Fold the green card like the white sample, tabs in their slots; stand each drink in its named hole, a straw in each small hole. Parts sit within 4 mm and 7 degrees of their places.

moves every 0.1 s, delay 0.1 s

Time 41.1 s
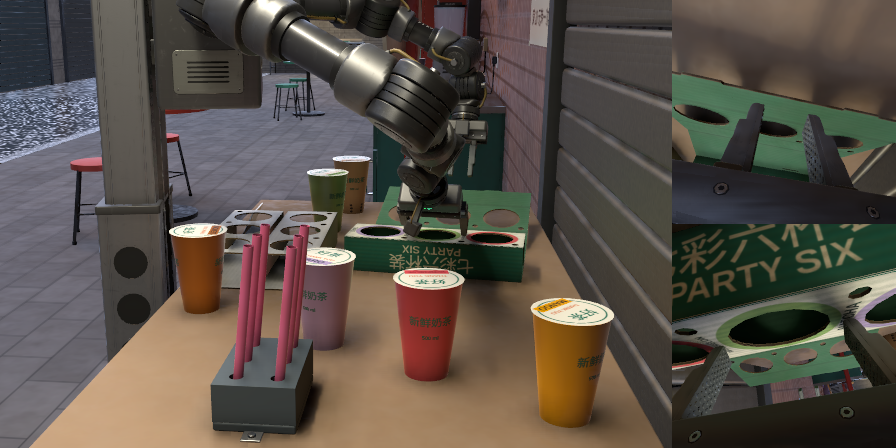C514 R549597637519569569404500527098e526527530 L575590732489592463596501473035e526493761

L500533499494500502500
L497520486493500502500
L495496476493500502500
L493475473492500502500
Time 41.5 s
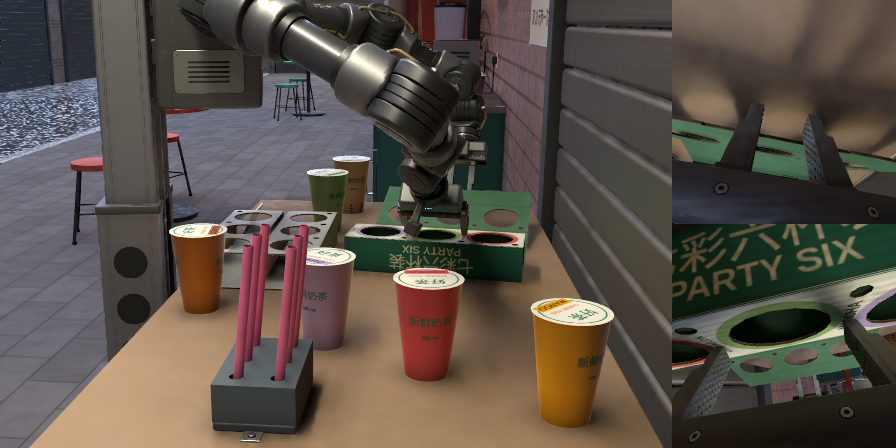C514 R549597637519569569404500527098e526527530 L574601730487588455596501473035e527504756

L493460470490501501500e494476519
L492457467488503500500
L492459464486511495500
L491463463484519489500
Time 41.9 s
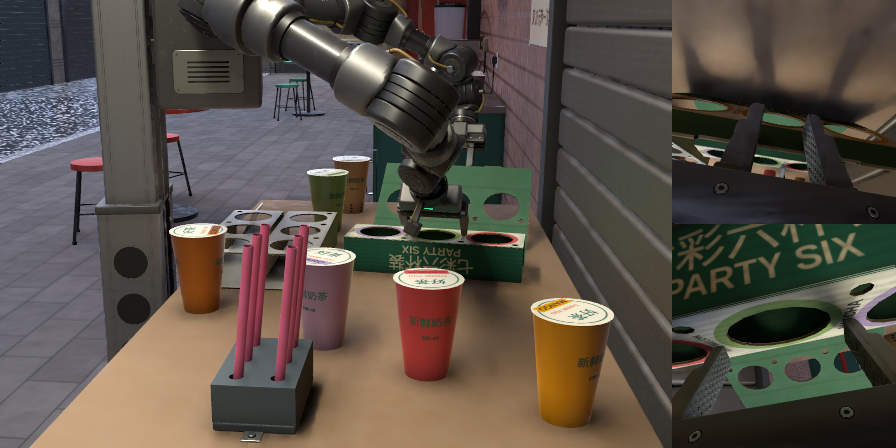C514 R549597637519569569404500527098e526527530 L571586718485581444596497471035e524497762

L492471464484524484500
L492479467484525481500
L493487469485525479500
L492492469485524477500
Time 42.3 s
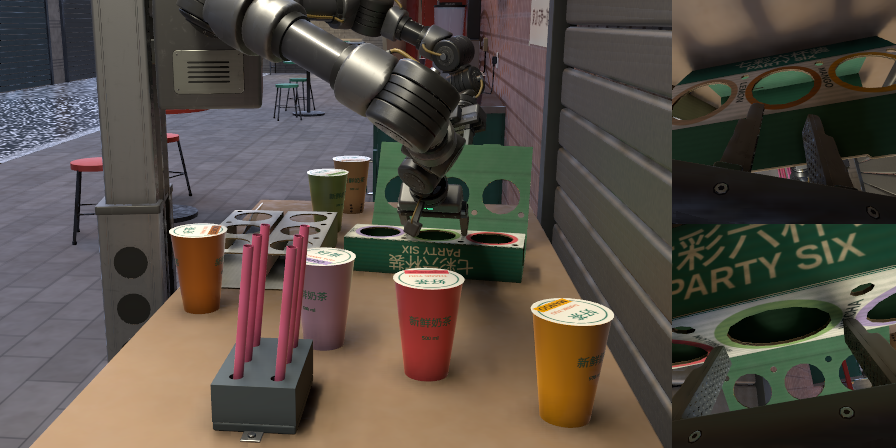C514 R549597637519569569404500527098e526527530 L567574703482570431574463443035e522493766

L492496468485523477500
L492498468485523477500
L492499466485522476500
L491501463484521476500
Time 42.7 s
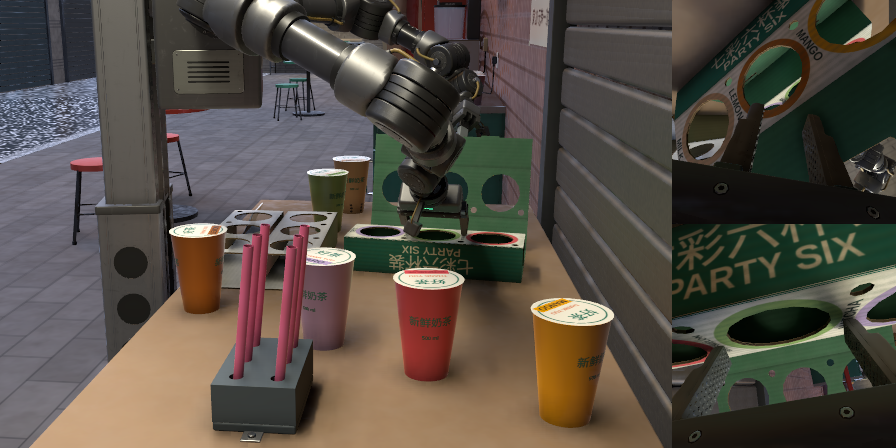C514 R549597637519569569404500527098e526527530 L564573692480562424542435436035e522495766

L490502461483519476500
L490503458481518476500
L488506452479514481500
L486511445477510487500
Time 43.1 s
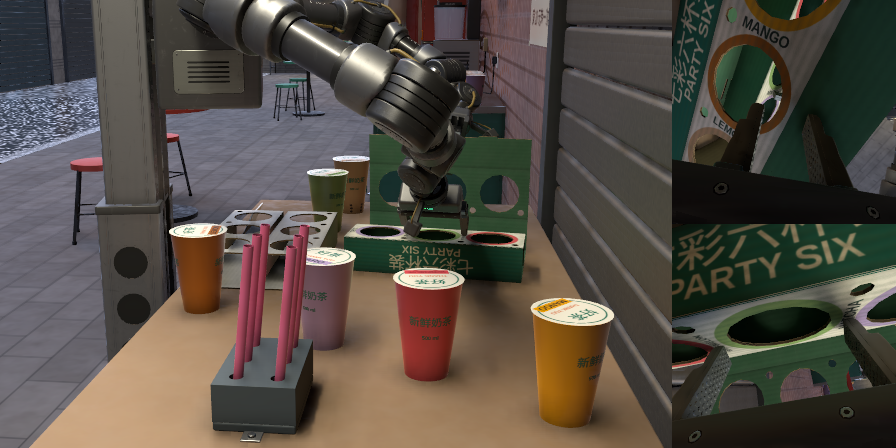C514 R549597637519569569404500527098e526527530 L560573676478549416501414449035e523501763

L486515446478505496500
L488516452479501502500
L491514460482499505500
L492512467485499504500
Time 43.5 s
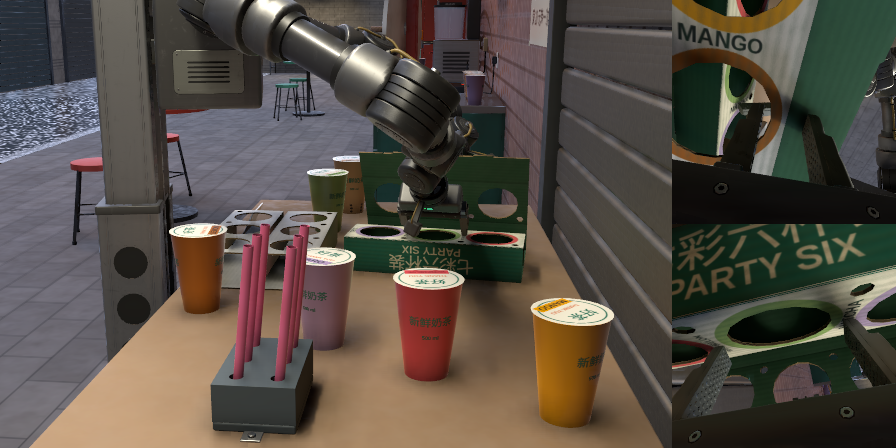C514 R549597637519569569404500527098e526527530 L554578656474523406493403477035e524520755

L494510473487500504500
L495509479489500503500
L498506487
L500503494498499501500
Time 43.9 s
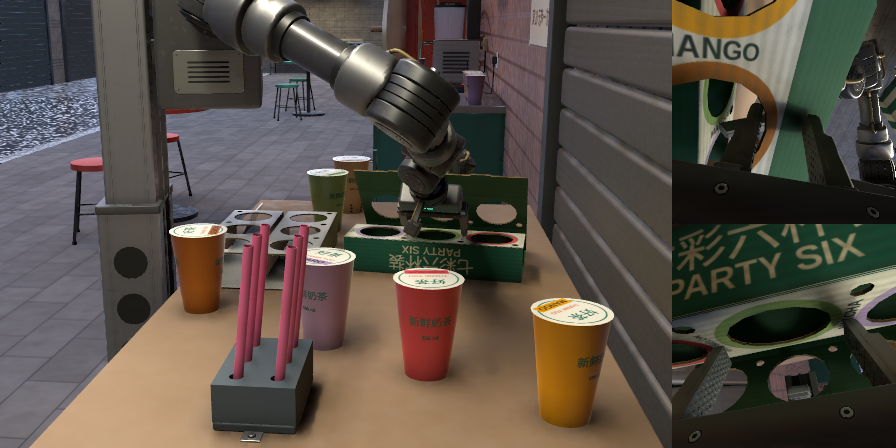C514 R549597637519569569404500527098e526527530 L551582645473506404498400495035e521536744

hold
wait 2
L501501500500500500475
hold
hold
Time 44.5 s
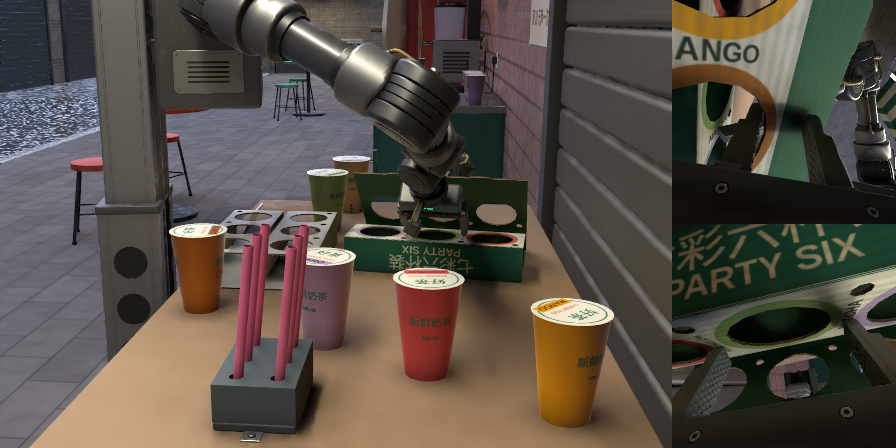C514 R549597637519569569404500527098e526527530 L551582645474505404499400495035e521536744

hold
hold
hold
L500500498
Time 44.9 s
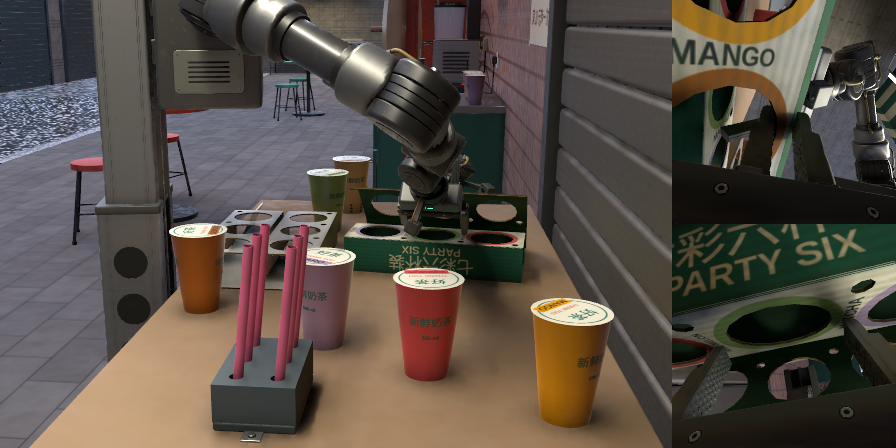C514 R549597637519569570404500527098e526527530 L551583645474504403499400496017e520537744

R499510498 L500503497
L500505497502501499500
L500506497503501499492
L500505498507501498500
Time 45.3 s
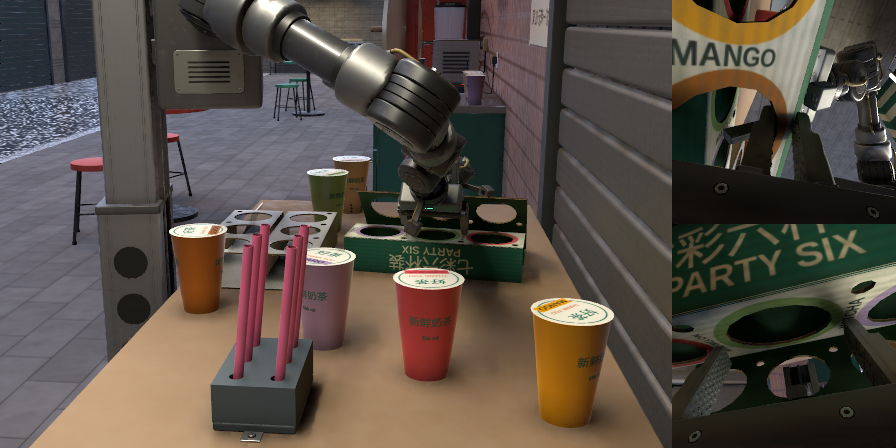C514 R549597637519569569404500527098e526527530 L551584645474505404499400495016e520537743

L501503501512501497500
L502502504518501495497
L502502507523501494500e519454509
L504501512526500493496
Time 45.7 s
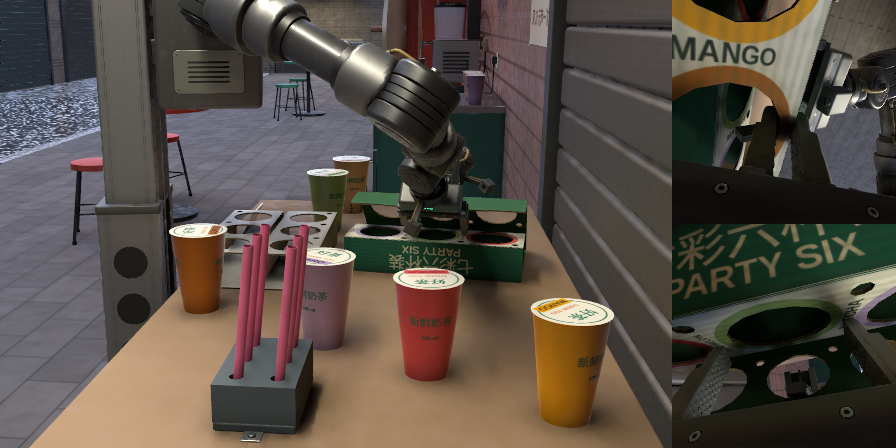C514 R549597637519569569404500527098e526527530 L551586646474526407494403475014e525527746

L506498519527500493500
L507500523527500493500
L507504524527500493494
L506512521528500493500
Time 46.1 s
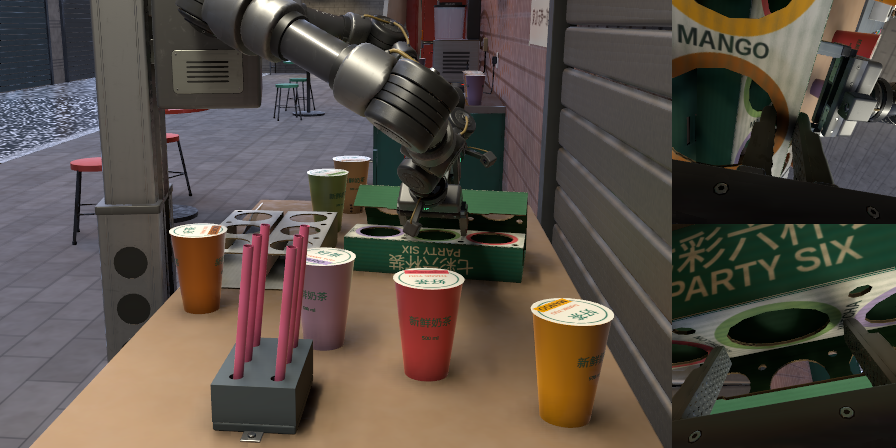C514 R549597637519569569404500527098e526527530 L553584652479558421484419444015e531507748

L505518516529500494500
L503520508528501494500
L501520502528501494500e517472454
L500520498528501493500e516476446
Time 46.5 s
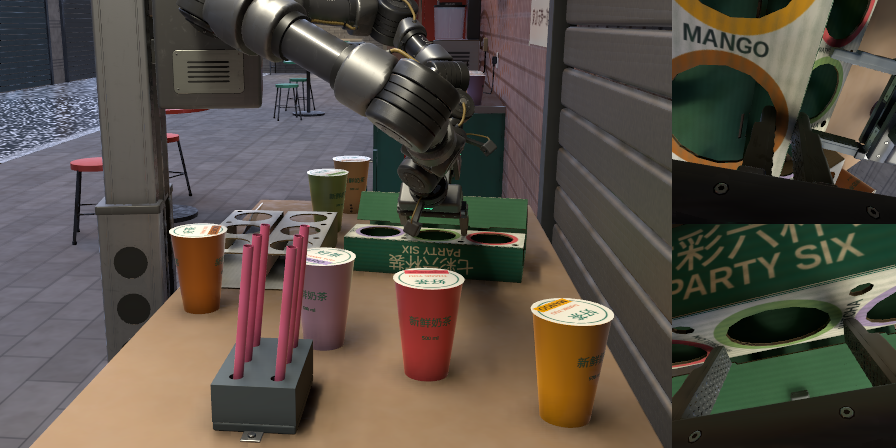C514 R549597637519569569404500527098e526527530 L554591656486584448478446419015e536495736

L499519496528500493500
L499518495526500493500
L499519494524501494500
L499518494522501495500
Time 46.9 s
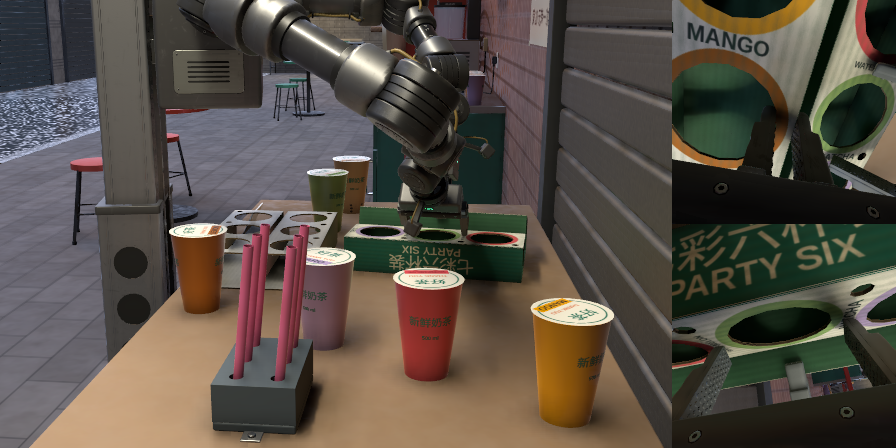C514 R549597637519569569404500527098e526527530 L554597654494597476475475406015e540491719

L499515494517501496500e499509453
L499510496511501497500e498510472
L500505498505500499500e499509488
Le499503498
